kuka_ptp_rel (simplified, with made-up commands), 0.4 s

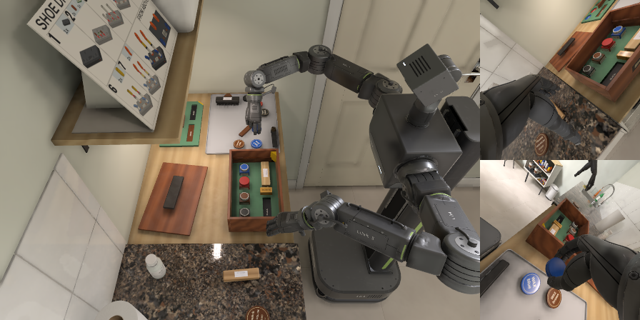R joints 94 50 -93 81 124 -71 -62, 547 -207 130, 0 0 -100, 4 100 0, 33, tips 12 15 104, 20 60 105, 5 62 105, -8 34 49, -18 34 44. L joints -15 118 17 124 92 -43 36, 469 284 191, 0 0 -100, -97 25 0, 81, tips 13 10 103, 18 -89 104, 3 -90 105, -11 -90 102, -24 -88 86. Torso joints 732. Base. Camera 576 732 1088, 3 -63 -78, -100 -1 -3

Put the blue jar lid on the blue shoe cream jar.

R: PTP_REL {A1 -0.72, A2 -21.42, A3 -1.28, A4 -21.23, A5 3.77, A6 -5.49, A7 -10.79}
R: GRIP(18.3)
R: SET_ring({ring_x 0.3, ring_y 0.9, ring_z -1.2})
R: SET_little({little_x -0.2, little_y 1.1, little_z -0.5})
L: PTP_REL {A1 0.08, A2 -0.08, A3 -0.14, A4 0.16, A5 -0.23, A6 0.04, A7 0.17}
SET_torso({t1 0.9})
